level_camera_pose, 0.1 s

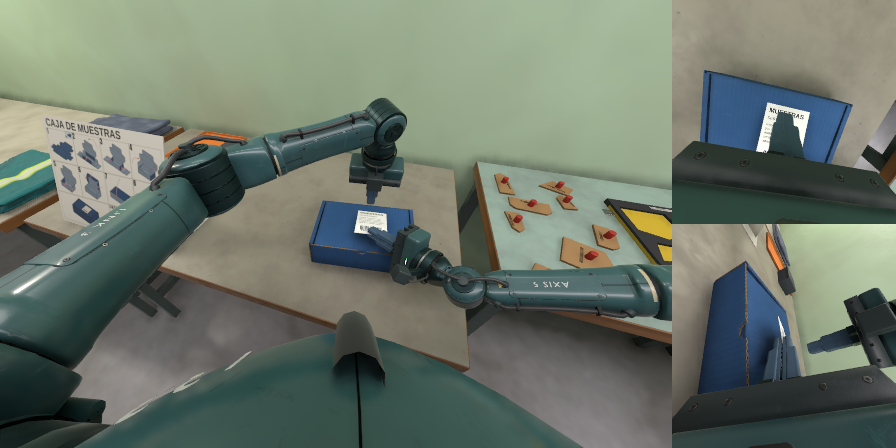R 88 390 346, -63 17 75, 4 -97 25, 0. L 89 363 440, 3 98 20, 99 1 -16, 0. Base. Head 4 46. Camera 497, 0 72 69, 100 0 0
R522597337437517575504403525000 L522591360503598520599501484000 B500500500 E500500

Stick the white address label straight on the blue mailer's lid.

R522600336436519575503404527000 L525597359503598520599500484000
